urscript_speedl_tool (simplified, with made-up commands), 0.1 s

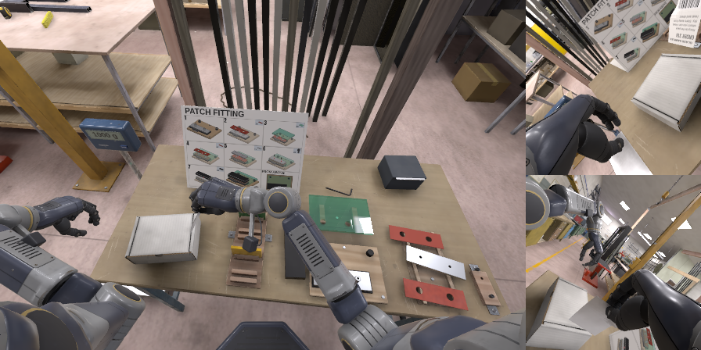R -163 540 307, -54 82 18, -80 -57 18, 0, tips 15 42 123, 20 52 125, 4 52 125, -12 46 121, -27 50 109. L -475 591 282, 0 100 0, -36 0 -93, 19, tips 15 -30 124, 24 -64 125, 6 -65 125, -10 -40 66, -22 -39 59. Base. Head 0 52. Camera 1560, 0 79 61, 100 0 0

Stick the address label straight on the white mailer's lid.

right: speedl(in_tool([0.074, 0.222, 0.173, 0.07, 0.34, -0.37]), a=5)
right: rq_move(255)
right: set_thumb([0.000, 0.000, 0.000])
right: set_index([0.000, 0.000, 0.000])
right: set_middle([0.000, 0.000, 0.000])
right: set_ring([0.000, 0.000, 0.000])
right: set_little([0.000, 0.000, 0.000])
left: speedl(in_tool([-0.004, 0.000, 0.000, 0.00, 0.00, 0.00]), a=5)
left: rq_move(203)
left: set_thumb([0.000, 0.000, 0.000])
left: set_index([0.000, 0.000, 0.000])
left: set_middle([0.000, 0.000, 0.000])
left: set_ring([0.000, 0.000, 0.000])
left: set_little([0.000, 0.000, 0.000])
set_base([0.000, 0.000, 0.00])
set_head([0.00, 0.00])
